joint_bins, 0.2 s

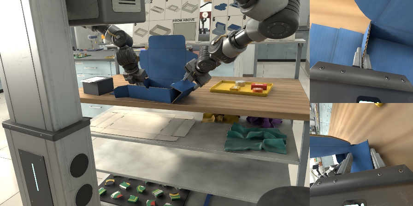R joints 52 43 -95 102 -6 -22 -50, 540 -128 68, 53 58 -62, -5 -71 -70, 51. L joints 72 19 -116 95 -45 -48 -26, 538 136 18, 50 -2 -86, -5 -100 0, 2. Torso joints 835. Base. Camera -507 -583 331, 81 50 -29, 51 -86 -5

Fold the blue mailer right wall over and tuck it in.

144 104 122 141 91 56 143 117 128 128 128 128 128 128 128 0 128 128 128 128
